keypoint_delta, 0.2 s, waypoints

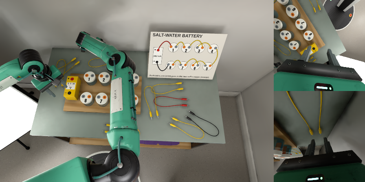R -164 991 669, 59 80 13, -22 0 97, 30. L -354 777 322, 11 99 -11, -71 0 -71, 55. Base. Camera 1062, 1 93 38, 100 -1 0

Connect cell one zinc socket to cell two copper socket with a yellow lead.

R506514505499500497501500498 B500500500
